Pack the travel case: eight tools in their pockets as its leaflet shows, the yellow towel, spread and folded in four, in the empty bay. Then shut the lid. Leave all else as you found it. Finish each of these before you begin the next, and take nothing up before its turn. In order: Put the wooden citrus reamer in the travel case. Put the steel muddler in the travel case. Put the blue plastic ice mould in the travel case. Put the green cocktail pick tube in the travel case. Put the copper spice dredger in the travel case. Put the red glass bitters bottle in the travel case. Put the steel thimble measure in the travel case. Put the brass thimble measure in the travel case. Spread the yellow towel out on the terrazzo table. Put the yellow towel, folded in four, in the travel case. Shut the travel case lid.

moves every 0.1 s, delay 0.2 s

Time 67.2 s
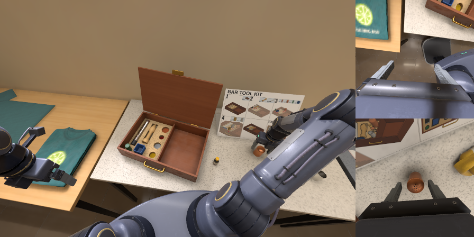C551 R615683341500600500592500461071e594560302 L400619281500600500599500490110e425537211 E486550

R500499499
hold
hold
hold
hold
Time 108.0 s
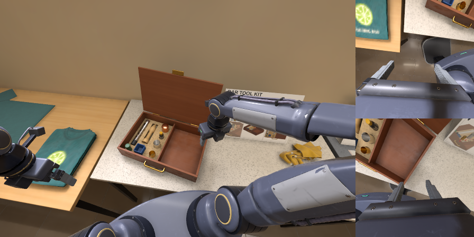C550 R538629325499600503593500538059e571535262 L401619282500600500599500490110e425537211 E486550

R545478494498488499500
R536482496498491499500
R525487497499493499500
R514493498
hold
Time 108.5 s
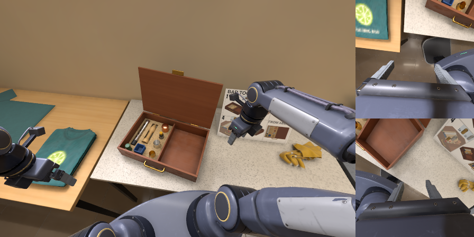C550 R559619322499600500583501556059e569536249 L400619282500600500599500490110e425537211 E486550

hold
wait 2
R500500500
R499500500
hold
R499500500
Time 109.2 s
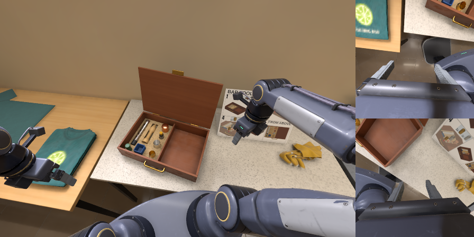C550 R560618322500600500583500556059e569536248 L401619282500600500599500490110e425537211 E486550

hold
R500500500
hold
B498497501
B494491501
B489485502
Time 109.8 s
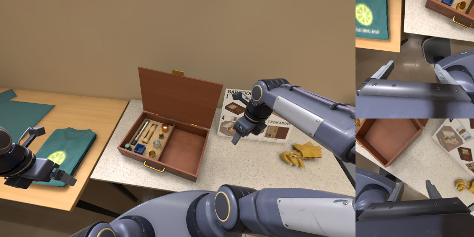C550 R560619322500600500583500556059e569536249 L401619282500600500599500490110e425537211 E486550

R503500498500500500500 B485479503
B482473505
B478467506
R502500500 B474462506
B470457507
